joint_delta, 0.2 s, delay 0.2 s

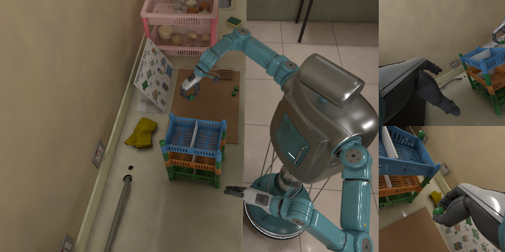R joints 106 76 -85 113 76 -76 41, 470 -366 321, 0 1 -100, 100 -4 0, 17, tips 16 29 124, 21 61 125, 4 61 125. L joints 57 55 -22 113 87 -65 17, 484 201 395, 18 -50 -84, -79 44 -43, 96, tips 16 13 123, 21 -104 125, 4 -107 125. Torso joints 417. Base. Camera 749 546 1418, -16 -56 -81, -93 35 -6

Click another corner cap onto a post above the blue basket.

R545320504322512459492485t502516496i499489497m501496498 L500500501500501500500500t500500500i501499499m500500500 T499 B500500500
